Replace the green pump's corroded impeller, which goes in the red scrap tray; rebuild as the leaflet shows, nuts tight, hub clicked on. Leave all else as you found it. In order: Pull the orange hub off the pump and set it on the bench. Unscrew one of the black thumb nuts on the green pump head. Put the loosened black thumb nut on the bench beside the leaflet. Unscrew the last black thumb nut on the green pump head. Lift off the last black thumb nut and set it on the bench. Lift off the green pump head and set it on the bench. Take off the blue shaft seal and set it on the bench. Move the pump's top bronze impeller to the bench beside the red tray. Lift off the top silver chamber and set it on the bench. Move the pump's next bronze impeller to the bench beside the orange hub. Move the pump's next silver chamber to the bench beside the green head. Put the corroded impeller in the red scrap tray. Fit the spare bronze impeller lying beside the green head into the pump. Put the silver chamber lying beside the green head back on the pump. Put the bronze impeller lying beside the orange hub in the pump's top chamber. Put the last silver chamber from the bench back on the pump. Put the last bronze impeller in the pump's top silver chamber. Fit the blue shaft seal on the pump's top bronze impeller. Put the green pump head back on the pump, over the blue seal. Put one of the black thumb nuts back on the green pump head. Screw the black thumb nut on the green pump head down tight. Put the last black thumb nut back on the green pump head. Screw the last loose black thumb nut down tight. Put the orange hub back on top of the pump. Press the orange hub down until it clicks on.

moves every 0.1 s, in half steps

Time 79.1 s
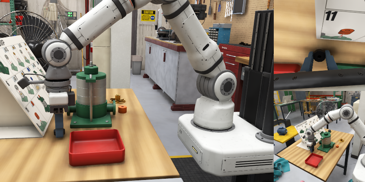C514 R447582421500600499467500594030e524473457

hold
hold
hold
R502496502
R502478502500508500500
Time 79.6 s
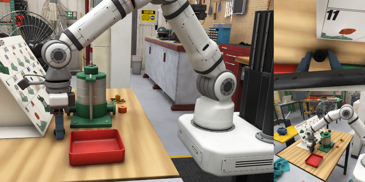C514 R447583421500600500467500594044e524474457

R502458502498518500500
R502430502498528500500
R502414502500536500500
R503402506500540500500
R507400511500542500500
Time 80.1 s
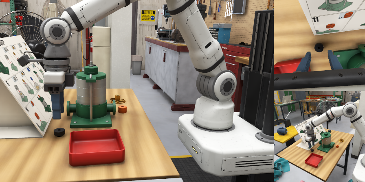C514 R447568421500600500488500599044e530469460

R509400521500542500500
R509404529500542500500
R511408541500542500500
R514414553500542500500
R520424566500540500500
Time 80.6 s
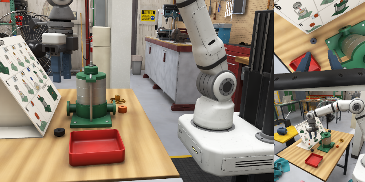C514 R448542430500600499528501596044e539463466

R521436580500540500500
R523450592500540500500
R525462598502542500500
R526476602502542500500
R526488606500542500500
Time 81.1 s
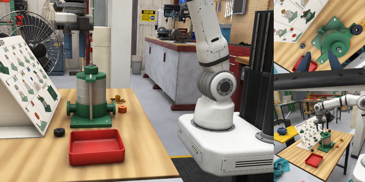C514 R453530450500600500557500582044e550458476

R527500608500540500500
R529508607500540500500
R525516596502542500500
R522524582502542500500
R514542555502534500500
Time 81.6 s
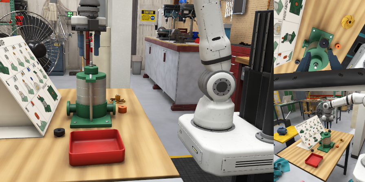C514 R459532477500600500584500554044e557455482

R509558529500526500500
R505558509500518500500
R502546504500510500500
R502524500500504500500
hold
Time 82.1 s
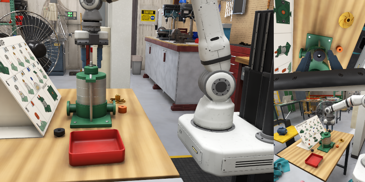C514 R460543481500600500591500541044e555456483

R504500500
hold
hold
hold
R502500502500498500460
R502500502500498500460
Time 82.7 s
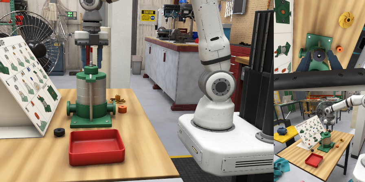C514 R460543481500600500591500542044e555456483

R502500502500500500460
R502500500500500500460
hold
hold
R504500502500492500500
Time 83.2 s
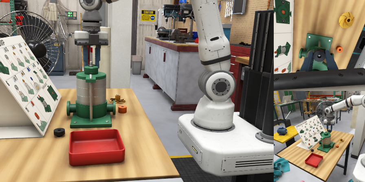C514 R459543481500600500591500542030e555456483

R504500502500456500500
R504500502500414500500
R502500502500388500500
R502500502500382500500
R502500500500382500500
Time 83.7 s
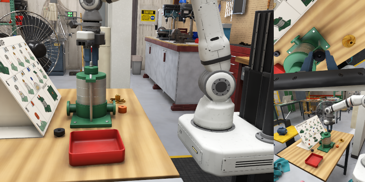C514 R460543481500600500534500594030e555456483

R502500500500384500500
R502500500500384500500
R502500500500384500500
R502500500500382500500
R502500500502382500500
